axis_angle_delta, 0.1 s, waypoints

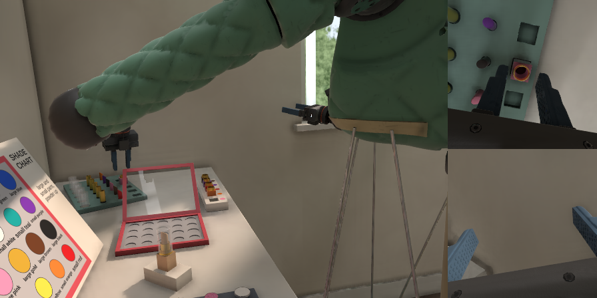R 510 -448 1004, 99 -2 17, -2 -100 1, 110. L 901 96 859, 23 -10 -97, -42 -91 0, 33. Base. Camera -110 883 1155, 57 -79 -20, -82 -58 -5

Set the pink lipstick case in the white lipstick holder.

right position: 0.0 0.0 0.0; rotation: 0.00 1.00 -0.08 0.8
left position: -0.1 -0.1 -3.3; rotation: 0.71 0.54 -0.46 0.1
base: 0.0 0.0 0.0
